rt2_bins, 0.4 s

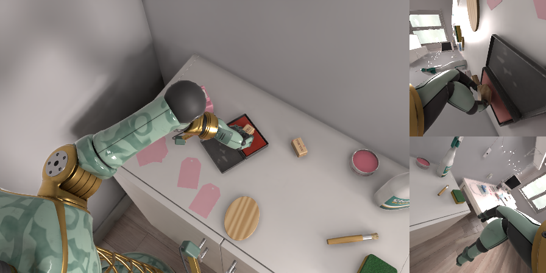R 402 29 229, 0 0 -100, 100 0 0, 81, tips 13 -10 103, 18 89 104, 3 90 105. L 347 447 39, 39 63 -67, -85 53 0, 10, tips 13 -24 103, 13 -55 104, 5 -37 60. Camera 378 7 922, -13 42 -90, 98 19 -6

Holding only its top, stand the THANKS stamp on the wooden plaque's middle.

0 128 128 128 128 128 128 0 128 128 128 128 128 128 128 128 128 132 82 146 128 128 93 255 128 128 128 128 128 128 128 128 126
